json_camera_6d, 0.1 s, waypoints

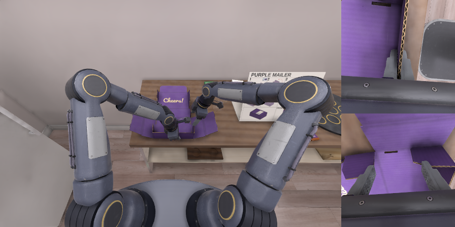R 136 23 783, -23 58 78, -2 80 -60, 79. L 43 135 772, 31 57 76, 1 80 -60, 3. Base. Head 0 52. Camera 1512, 0 -61 -79
{"right": {"position": [0.136, 0.023, 0.783], "rotation": [0.974, 0.149, 0.171, -0.018, 0.802, -0.597], "gripper": 0.079}, "left": {"position": [0.043, 0.135, 0.772], "rotation": [0.951, -0.192, -0.242, 0.008, 0.798, -0.602], "gripper": 0.003}, "base": [0.000, 0.000, 0.000], "head": [0.000, 0.908]}

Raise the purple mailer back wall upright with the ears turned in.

{"right": {"position": [0.135, 0.051, 0.777], "rotation": [0.974, 0.148, 0.170, -0.015, 0.793, -0.609], "gripper": 0.081}, "left": {"position": [0.042, 0.141, 0.781], "rotation": [0.956, -0.199, -0.217, 0.026, 0.792, -0.610], "gripper": 0.000}, "base": [0.000, 0.000, 0.001], "head": [-0.017, 0.908]}
